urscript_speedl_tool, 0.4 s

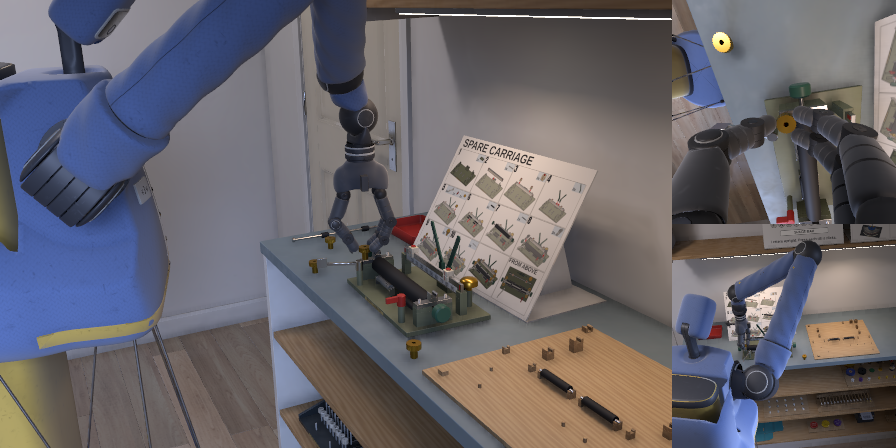R 33 502 1460, 0 100 1, 99 0 14, 19, tips 0 -21 176, 15 20 178, -15 20 177. Base. Camera 597, -1 30 95, 100 5 0

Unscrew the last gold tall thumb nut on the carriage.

speedl(in_tool([0.003, -0.001, -0.004, 0.00, 0.00, 0.60]), a=5)
rq_move(219)
set_thumb([0.000, -0.003, 0.000])
set_index([0.000, 0.003, 0.000])
set_middle([0.000, 0.003, 0.000])
set_base([0.000, 0.000, 0.000])
